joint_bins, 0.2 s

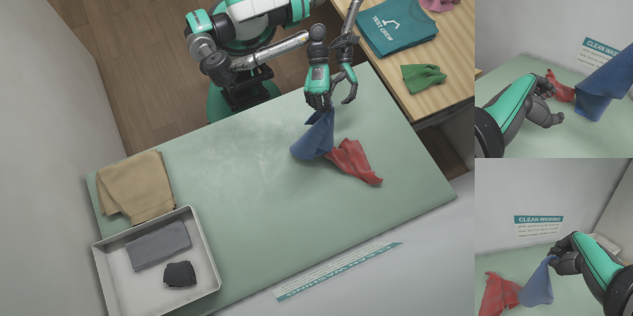R joints 131 4 -75 75 48 -104 105, 621 53 375, 52 18 -84, 70 -65 30, 0, tips 18 46 123, 24 59 127, 4 53 124, -12 49 122, -27 51 109. L joints 79 97 -63 139 43 -31 119, 527 215 162, 45 -71 -54, -87 -47 -10, 46, tips 15 -17 124, 21 -78 125, 4 -77 125, -13 -78 121, -28 -80 109. Torso joints 135. Base. Camera 906 -360 1206, -27 9 -96, 38 92 -2

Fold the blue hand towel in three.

128 128 128 128 128 128 128 0 128 128 128 128 128 128 128 128 128 128 128 128 128 128 128 128 127 128 128 128 128 128 121 128 128 128 128 128 128 128 128 128 128 128 128 128 128 128 128 99 148 128
